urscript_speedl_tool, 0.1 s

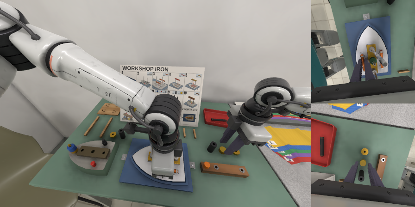R 286 399 218, 0 100 0, -11 0 -99, 38. L 29 397 138, 5 100 -1, 11 0 99, 11. Base. Camera 444, 0 63 78, 100 0 0

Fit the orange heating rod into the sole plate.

speedl(in_tool([0.000, 0.000, 0.000, 0.00, 0.00, 0.00]), a=5) # right
rq_move(180) # right
speedl(in_tool([0.011, -0.001, 0.030, 0.00, 0.00, 0.00]), a=5) # left
rq_move(235) # left
set_base([0.000, 0.000, 0.00])
